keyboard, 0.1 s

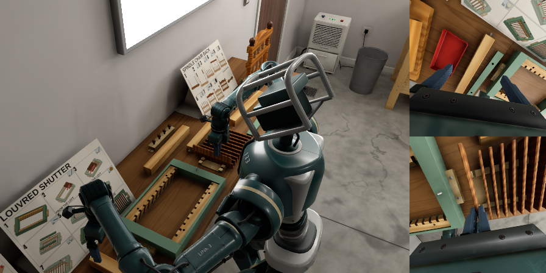R 77 977 1108, -1 100 -3, 46 3 89, 6. L -269 889 604, 0 100 0, 21 0 98, 110. Base. Camera 1075, 2 63 78, 100 -3 0

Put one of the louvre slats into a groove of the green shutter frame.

R> a9 r6 s9 k3 j2 x6
